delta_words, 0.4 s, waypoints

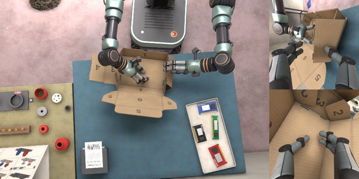R 44 1274 265, 66 72 -19, 20 -41 -89, 26, tips 0 -21 145, 12 22 147, -12 21 146. L 159 1158 267, -83 56 2, 56 83 -6, 60, tips 0 38 145, 12 -38 147, -12 -38 147. Base. Camera 2161, 0 99 15, 100 0 0

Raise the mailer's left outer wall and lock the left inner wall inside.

R down 11 away 2 tipaway 0 open 16t500484504i500500500m500500500 L left 53 down 9 away 2 tipnear 2 ccw 3 tipleft 1 open 1t500500500i500500500m500500500
